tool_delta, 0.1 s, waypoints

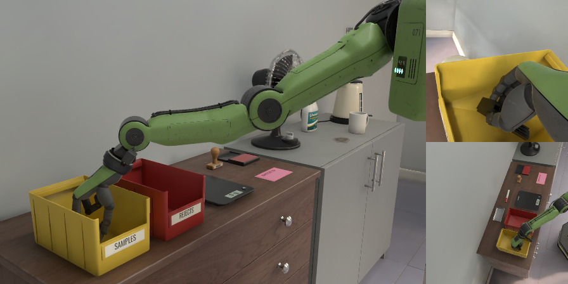R -245 423 864, 11 99 -12, -99 10 -4, 16, tips 17 31 124, 24 63 125, 7 62 125, -10 43 56. Camera 484, 0 25 97, 100 -1 0

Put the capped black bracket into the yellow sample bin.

R497503525500500500486t502523492i497489497m499489495r500499500
